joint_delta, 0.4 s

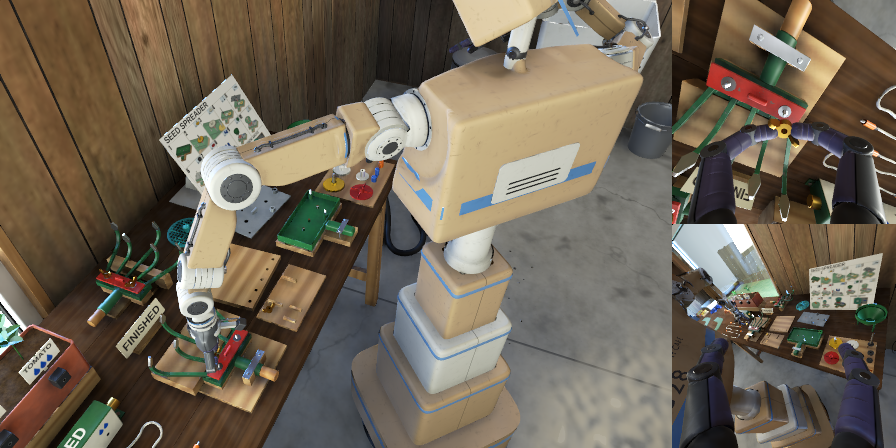R joints 66 59 -37 124 -57 29 -157, 339 -123 1351, 7 91 -40, 86 -26 -44, 126, tips 0 -74 146, 0 74 147. L joints 12 92 -112 72 11 20 78, -16 694 917, 0 0 -100, -97 26 0, 11, tips 0 15 129, 0 -13 130. Torso joints 695. Base. Camera -689 665 1955, 66 -27 -71, -39 -92 -1

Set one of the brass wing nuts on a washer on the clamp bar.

Ri500500500 L486458489455527500526489t500493496i500512493 B500500500
